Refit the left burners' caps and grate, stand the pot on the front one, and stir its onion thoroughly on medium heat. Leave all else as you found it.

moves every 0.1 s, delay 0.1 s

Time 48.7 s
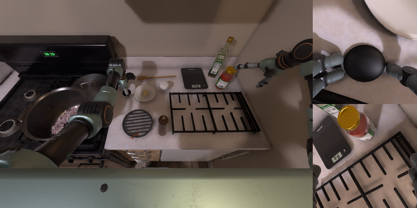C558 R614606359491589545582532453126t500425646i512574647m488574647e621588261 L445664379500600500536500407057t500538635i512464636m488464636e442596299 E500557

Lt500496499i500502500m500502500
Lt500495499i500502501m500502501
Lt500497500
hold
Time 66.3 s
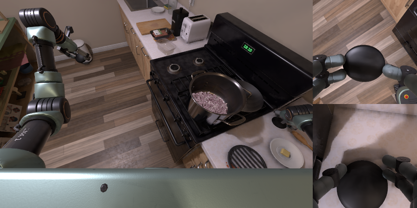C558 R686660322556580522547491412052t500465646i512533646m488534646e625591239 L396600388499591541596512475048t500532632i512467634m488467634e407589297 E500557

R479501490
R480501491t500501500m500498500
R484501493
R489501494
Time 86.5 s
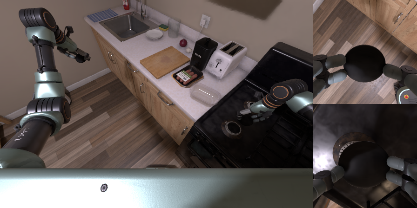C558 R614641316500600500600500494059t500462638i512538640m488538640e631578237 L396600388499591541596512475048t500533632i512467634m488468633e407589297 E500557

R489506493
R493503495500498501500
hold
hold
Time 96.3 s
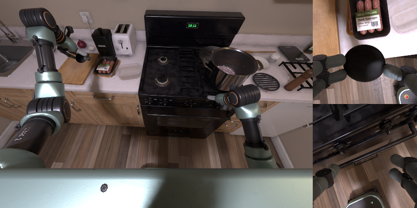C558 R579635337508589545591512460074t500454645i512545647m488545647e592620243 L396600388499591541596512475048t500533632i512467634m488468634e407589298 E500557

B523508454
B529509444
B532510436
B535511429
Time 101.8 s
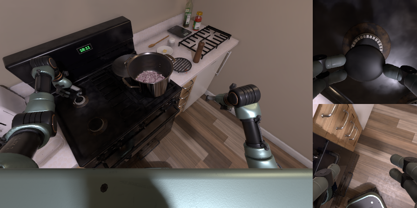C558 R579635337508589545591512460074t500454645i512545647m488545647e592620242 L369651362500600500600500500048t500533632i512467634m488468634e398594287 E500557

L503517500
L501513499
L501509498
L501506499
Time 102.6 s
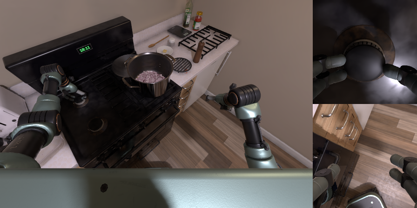C558 R579635337508589545591512460074t500454645i512545647m488545647e592620242 L369660362500600500600500500048t500533632i512467634m488468634e399595288 E500557

L500499499
L500500499
L500500499
L501501499
hold
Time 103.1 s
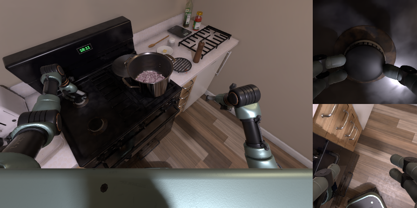C558 R579635337508589545591512460074t500454645i512545647m488545647e592620242 L369661362500600500600500500048t500533632i512467634m488468634e399594288 E500557

L501500498
L500500498
L500501498
L501498499
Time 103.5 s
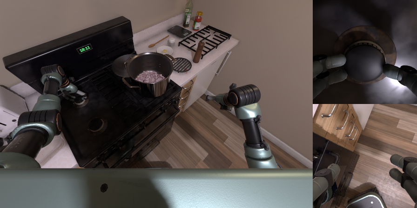C558 R579635337508589545591512460074t500454645i512545647m488545647e592620242 L369661362500600500600500500048t500533632i512467634m488468633e399594289 E500557

L501498499
hold
hold
hold
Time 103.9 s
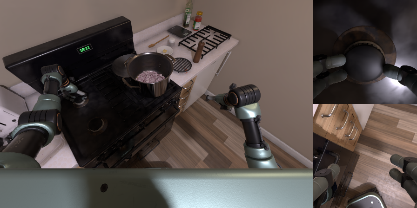C558 R579635337508589545591512460074t500454645i512545647m488545647e592620242 L369661362500600500600500500048t500533632i512467633m488468633e400594289 E500557

hold
Lt500480490i500517493m500515495
Lt500490496i500509497m500508498
L500498498t500500501i500500501m500500501
L500497498t500501501i500498502m500498502
Lt500503505i500497505m500497505
L501497498t500505507i500495506m500495506
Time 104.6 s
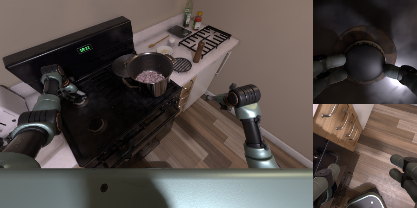C558 R579635337508589545591512460074t500454645i512545647m488545647e592620242 L369661362500600500600500500049t500533633i512467634m488468634e399594288 E500557

L501497499t500507508i500495507m500494507
L501495499500501500500i500496504
L501493499t500503502m500497502
L500494498
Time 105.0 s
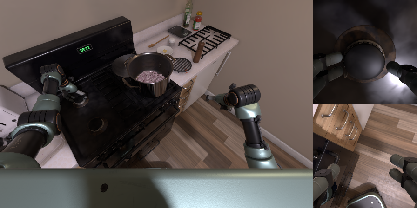C558 R579635337508589545591512460074t500454645i512545647m488545647e592620242 L369660362500600500600500499064t500541642i512460642m488460643e399594288 E500557

hold
hold
hold
R504497502500501500500 L501493499
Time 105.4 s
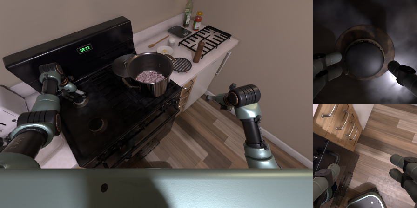C558 R579635337508589545591512460074t500454645i512545647m488545647e592620242 L369659362500600500600500499065t500542642i512460642m488459643e399594288 E500557

R509495506500503500500 L501486499t500501500
R519492513501507499500 L501475500
R528489519501510499500 L500469500502499500500
R537485524501514499500 L496468502507498505500
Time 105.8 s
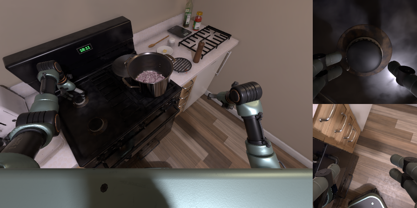C558 R582633340511589545589511456074t500454645i512545647m488545647e594619245 L369654362500600500600500499066t500542642i512460642m488459643e398594288 E500557

R541482525502516499500 L492473501512498510500
R539481521502515499500 L491478501515497514500
R534482516502513499500 L491482501516497514500
R525485510502510500500 L493487501514498511500
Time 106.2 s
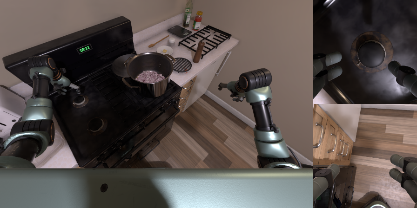C558 R598627349521588543579511439074t500454645i512545647m488545647e600613255 L366643363488598514599512503066t500542642i512460642m488459643e394599279 E500557

R515491505501506500500 L496491501509500506500
R507495502 L498495500505500503500
hold
hold
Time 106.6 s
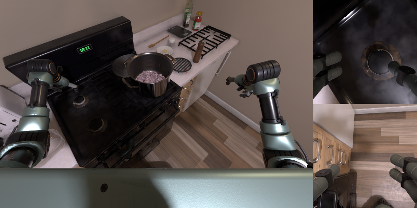C558 R605623353525587542572512432074t500454645i512545647m488545647e603609259 L364639365477593528597522507066t500542642i512460642m488459643e391602272 E500557

hold
hold
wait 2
L500500499
hold
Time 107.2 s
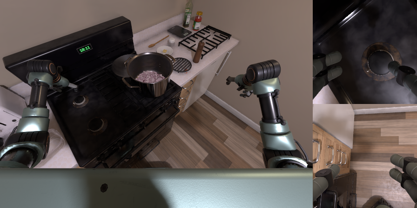C558 R605623353525587542572512432074t500454645i512545647m488545647e603609259 L364639365476593528597523507066t500542642i512460642m488459643e391602271 E500557

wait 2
Rt500498501i500502500m500502500
Rt500491502i500509501m500509501
Rt500481502i500519501m500519501
Rt500478500i500523500m500520500
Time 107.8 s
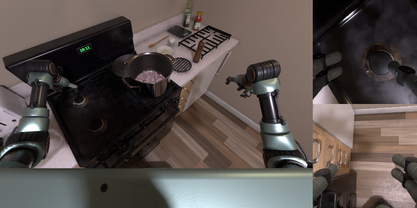C558 R605623353525587542572512432086t500448647i512550648m488550648e603609259 L364639365476593528597523507066t500542642i512460642m488459643e391602271 E500557

Rt500481498m500519498
Ri500511498m500512498
Rt500495499i500506499m500507499
hold
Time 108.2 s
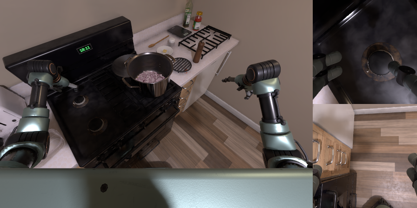C558 R605623353525587542572512432126t500426646i512573647m488573646e603609259 L364639365476593528597523507066t500542642i512460642m488459643e391602271 E500557

hold
B501499501
B503495503
B506489506
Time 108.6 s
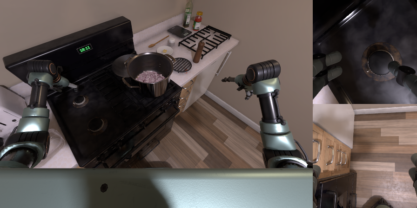C558 R605623353525587542572512432126t500425645i512574647m488574646e604609260 L364639365476593528597522507066t500542642i512460642m488459643e391602272 E500557

B509483510
B512477514
B516471517
B519465521
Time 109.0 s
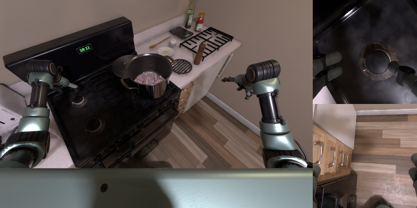C558 R606623353525587542572512432126t500425645i512574647m488574646e604609260 L364639365477593528597522507066t500542642i512460642m488459643e392602272 E500557

L501498499 B522460524
B524456527
B527452529
B530448532
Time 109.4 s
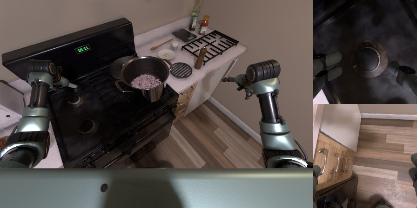C558 R605623353525587542572512432126t500425645i512574647m488574646e603609260 L364639365476593528597522507066t500542642i512460642m488459643e391602272 E500557

B532444534
B534441536
B535438538
B537435539
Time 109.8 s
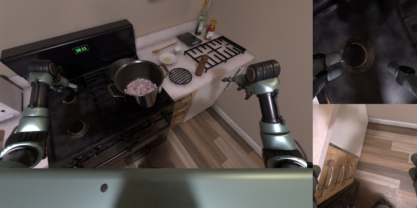C558 R605623353525587542572512432126t500425645i512574647m488574646e601609256 L364639365477593528597522507066t500542642i512460642m488459643e389602272 E500557

B537435539
B538434540
B540432542
B540432542
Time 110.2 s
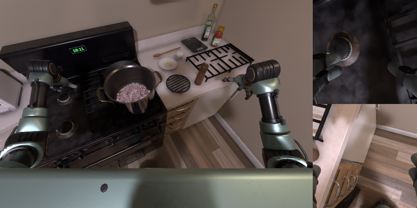C558 R605623353525587542572512432126t500425645i512574647m488574646e600609256 L364639365476593528597522507066t500542642i512460642m488459643e388602272 E500557

B539433542
B538434540
B537435539
B536437538
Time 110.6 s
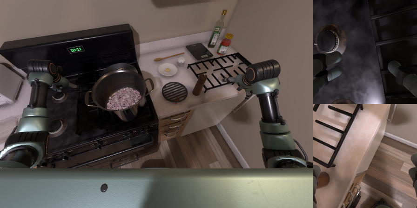C558 R605623353525587542572512432126t500425645i512574647m488574646e600609256 L364639365476593528597523507066t500542642i512460642m488459643e388602271 E500557

B534441537
B533442536
B531446533
B528450530
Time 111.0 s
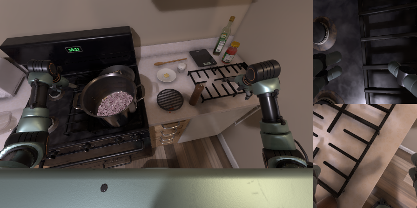C558 R605623353525587542572512432126t500425645i512574647m488574646e600609256 L364639365476593528597523507066t500542642i512460642m488459643e388602271 E500557

B525455527
B522459525
B520465522
B516471518
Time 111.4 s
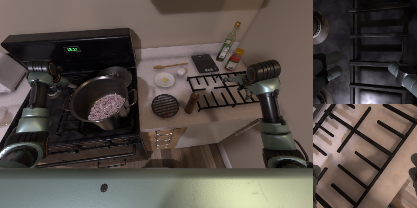C558 R605623353525587542572512432126t500425645i512574647m488574646e601609257 L363639364476593528597523507066t500542642i512460642m488459643e389602271 E500557

B514475515
B510481511
B507487508
B504493504
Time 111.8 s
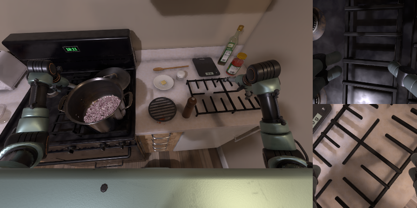C558 R605623353525587542572512432126t500425645i512574647m488574646e602609258 L363639364476593528597523507066t500542642i512460642m488459643e390602271 E500557

hold
hold
hold
hold
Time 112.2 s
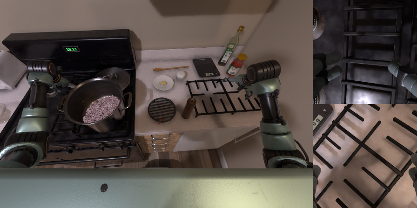C558 R605623353525587542572512432126t500425645i512574647m488574646e603609259 L364639365476593528597523507066t500542642i512460642m488459643e391602271 E500557

hold
hold
R502499500497498501500t500509500i500491500m500491500
R503498502494496503500t500512500i500488500m500487500
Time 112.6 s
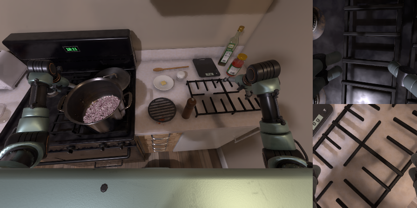C558 R605623353525587542572512432126t500425646i512574647m488573646e603609259 L364639365476593528597523507066t500542642i512460642m488459643e391602271 E500557

R507499508489493506500t500511500i500489500m500488500
R512503513486491510500t500508500i500490500m500489500
R516509519486490514500t500507500i500489500m500488500
R519514522488491516500t500506500i500489500m500488500
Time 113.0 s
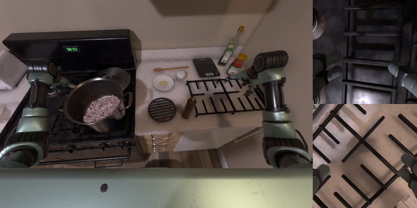C558 R610625358508596526579510439098t500441646i512556647m488555647e604603271 L364639365476593528597522507066t500542642i512460642m488459643e391602271 E500557

R519518522491492516500t500506500i500490500m500488500
R517522520494494516500t500507500i500489500m500488500
R514524516497497515500t500508500i500489500m500489500
R511520512499499511500t500508500i500490500m500495500
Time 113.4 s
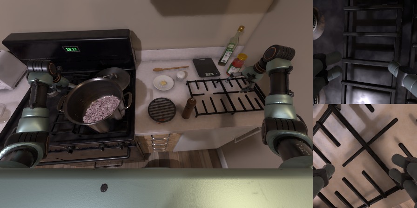C558 R615632366486598517581521445079t500448646i512545647m488542647e602596280 L364639365476593528597523507066t500542642i512460642m488459643e391602271 E500557

R507514506500499507500t500509500i500495500m500497500
R503508502t500509500i500497500m500498500
Rt500497500m500499500
Rt500506499i500492499m500492499
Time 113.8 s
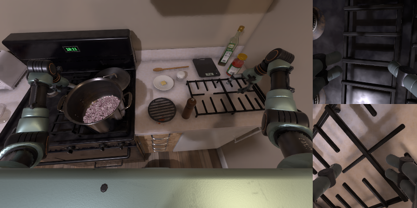C558 R617638369477596516579528446064t500457646i512538647m488538647e601591286 L364639364476593528597523507066t500542642i512460642m488459643e391602271 E500557

Rt500503500i500499500m500499500
Rt500504499i500501500m500501500
Rt500502500
R499503499
R497509500
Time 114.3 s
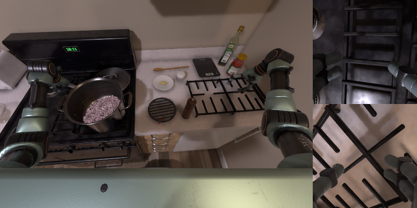C558 R617638369477596516579528446059t500460646i512536647m488536647e601591286 L364639365476593528597523507066t500542642i512460642m488459643e391602271 E500557

R495518500t500501500
R495525501
R496527501
R497522500
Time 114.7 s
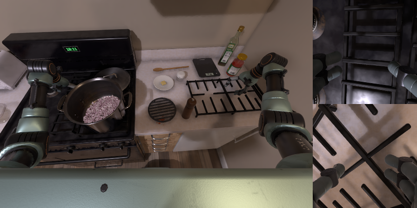C558 R616645369477596516579528446058t500462646i512537647m488537647e599592286 L364639365476593528597523507066t500542642i512460642m488459643e391602271 E500557

R499520499
R499519498
R499515499
R500511499500499499500
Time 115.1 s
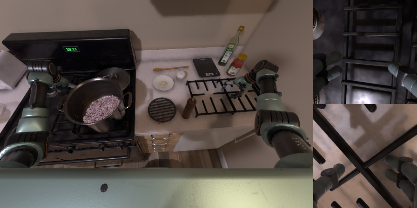C558 R615654370477596516579528446058t500462646i512537647m488537647e597593287 L364639365476593528597522507066t500542642i512460642m488459643e391602271 E500557

R500505499
R500501498
hold
hold
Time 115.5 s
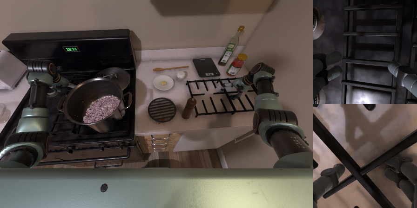C558 R615658370478596515580527446058t500462646i512537647m488537647e596593288 L364639364476593528597523507066t500542642i512460642m488459643e391602271 E500557

Rt500504500i500496500m500496500
Rt500505500i500495500m500495500
Rt500505500i500495500m500495500
Rt500505500i500495500m500495500
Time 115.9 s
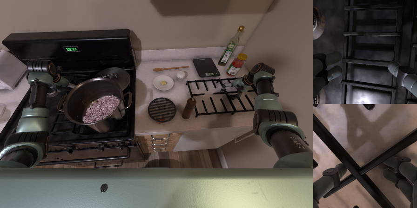C558 R615658370478596515580527446051t500465646i512533647m488533647e596593288 L364639364476593528597523507066t500542642i512460642m488459643e391602271 E500557

Rt500505500i500495500m500495500
Rt500505500i500494500m500495500
Rt500506500i500494500m500495500
Rt500506500i500494500m500495500
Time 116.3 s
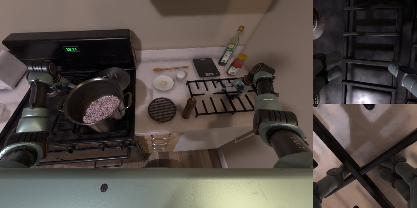C558 R615658370478596515580527446037t500472646i512526647m488527647e597593288 L364639365476593528597523507066t500542642i512460642m488459643e391602271 E500557

Rt500506500i500494500m500495500
Rt500500499i500494500m500495500
Ri500494500m500495500
Rt500499500i500494500m500495500
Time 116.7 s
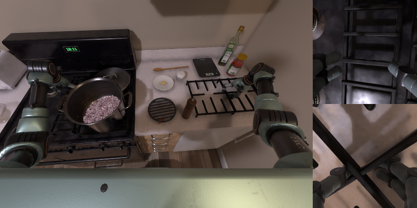C558 R615658370478596515580527446029t500475646i512520647m488522647e597593288 L364639364476593528597522507066t500542642i512460642m488459643e391602271 E500557

Ri500494500m500495500
Ri500494500m500495500
Ri500494500m500495500
Ri500494500m500495500
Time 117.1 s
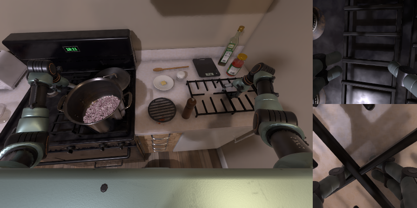C558 R615658370478596515580527446024t500474646i512513647m488516647e596593288 L364639364476593528597523507066t500542642i512460642m488459643e391602271 E500557

Ri500494500m500495500
Ri500499499m500495500
Rm500495500
Rm500495500
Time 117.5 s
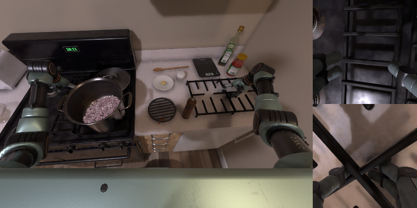C558 R615658370478596515580527446020t500474646i512510647m488510647e596593288 L364639364476593528597523507066t500542642i512460642m488459643e391602271 E500557

Rm500495500
Rt500512496i500491496m500493496
Rt500524491i500482492m500485492
Rt500531485i500476488m500480488
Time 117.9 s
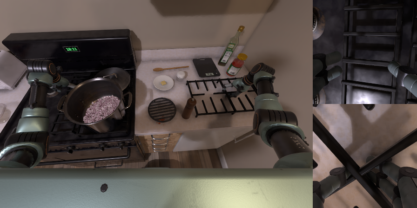C558 R615658370478596515580527446013t500477645i512508646m488505645e596593288 L364639364476593528597523507066t500542642i512460642m488459643e391602271 E500557

Ri500479489
R501495497t500527487i500480490
R502490497i500481491m500485492
R502486497499499498500
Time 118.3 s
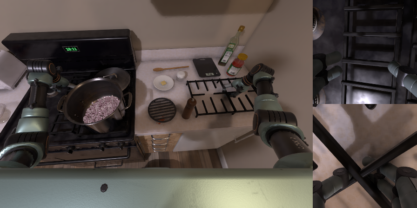C558 R615659369477596516579528446004t500481643i512504643m488500643e596594287 L364639364476593528597523507066t500542642i512460642m488459643e390602270 E500557

R502480497
R501475498500499497500
R500469499
R499467499m500481489
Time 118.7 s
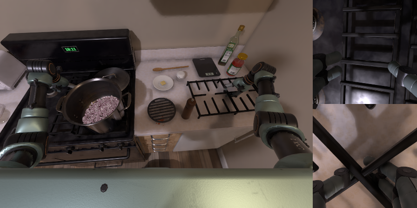C558 R614656368478597514580526445005t500483643i512506645m488503644e596594285 L363639364476593528597523507066t500542642i512460642m488459643e389602269 E500557

R499455497
R499452497
R499451498500500497500
R498457497
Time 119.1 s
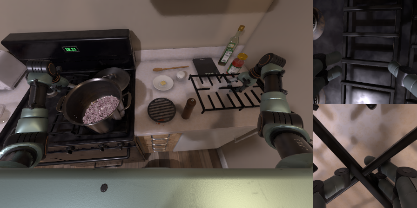C558 R615642368478597514580526446005t500483643i512507646m488503644e599592285 L363639364476593528597523507066t500542642i512460642m488459643e389602269 E500557

R498462498
R498470498
R498480497
hold
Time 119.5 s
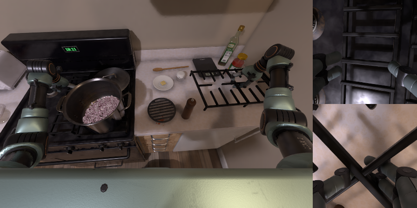C558 R615634368479597514580525446005t500483643i512507646m488503644e600591285 L363639364476593528597523507066t500542642i512460642m488459643e389602269 E500557

hold
hold
R498486497 L497498496
R498480497e498488506 L497492496e503493504
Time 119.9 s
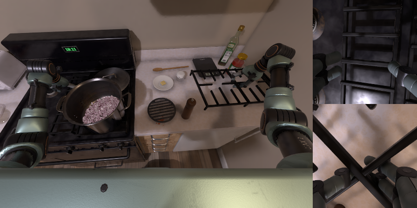C558 R615634368479597514580525446005t500483643i512507646m488503644e600591285 L363639364476593528597523507066t500542642i512460642m488459643e389602269 E500557

R498472497e498479506 L497484497e503484504
R498464497e498472506 L497476497e503477505
R498460497500500497500e498471506 L498472496e503476505
R498460497e498471506 L498471496e502476505
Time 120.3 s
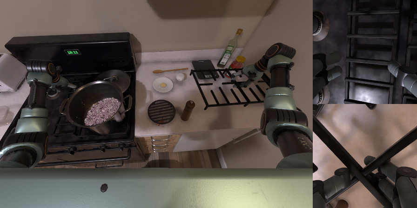C558 R615633368479597514580525446005t500483643i512507646m488503644e600590285 L363638363476593528597523507066t500542642i512460642m488459643e389602269 E500557

R498463497e498472506 L497474497e503477505
R498466497e498473505 L497478497e503478505
R498467497e498473505 L497478497e503478504
R498465497e498473505 L497477497e503477504
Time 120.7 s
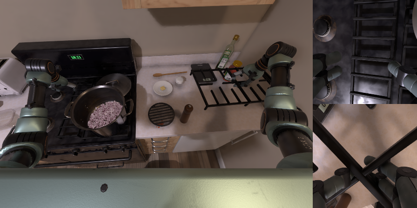C558 R615632368480597514580525446005t500483643i512507646m488503644e600591285 L363637364476593528597523507066t500542642i512460642m488459643e389603269 E500557

R498465496e498473505 L497477496e503478504
R498468496e498474505 L497479496e504479504
R498475496e497477505 L497486496e505482503
R497483496
